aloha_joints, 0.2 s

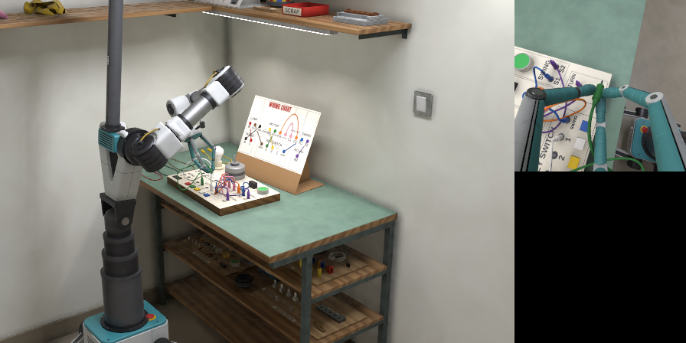R joints 133 9 -114 112 -68 98 105, 383 -79 990, 13 -57 -81, -94 18 -28, 6, tips 0 -13 199, 4 6 198, -6 4 198. Torso joints 273. Base. Camera -1061 -2292 1935, 57 75 -34, 79 -61 0
[2.321, 0.159, -1.996, 1.960, -1.189, 1.714, 1.834, 0.03, 0.000, -0.013, 0.199, 0.004, 0.006, 0.198, -0.006, 0.004, 0.198, 0.273, 0.000, 0.000, 0.000]

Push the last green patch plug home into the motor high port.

[2.390, 0.334, -1.871, 1.965, -1.175, 1.634, 1.820, 0.03, 0.000, 0.003, 0.193, -0.013, -0.007, 0.189, 0.009, -0.005, 0.191, 0.272, 0.000, 0.000, 0.000]
